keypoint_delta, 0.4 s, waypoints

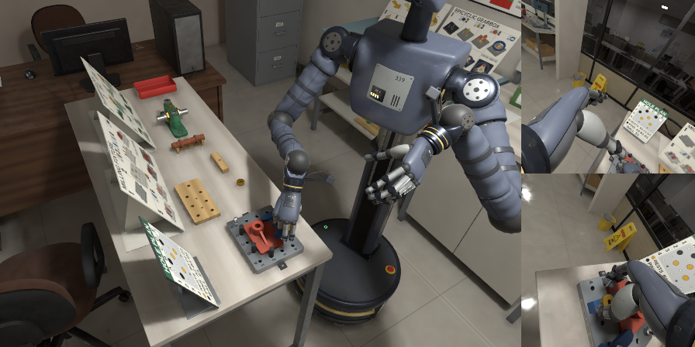R 119 918 734, 0 100 0, -26 0 -97, 41, tips 14 15 125, 24 71 125, 6 71 125, -10 41 64, -22 40 57. L 262 558 611, -82 56 13, 16 1 99, 96, tips 15 12 123, 21 -106 124, 4 -106 125, -13 -107 122, -28 -104 102. Camera 995, 2 68 73, 100 -3 0

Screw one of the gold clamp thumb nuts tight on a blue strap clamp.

R498500498497500483505500515t503508499i500499500m500500500r500499500l500500500 L499500501
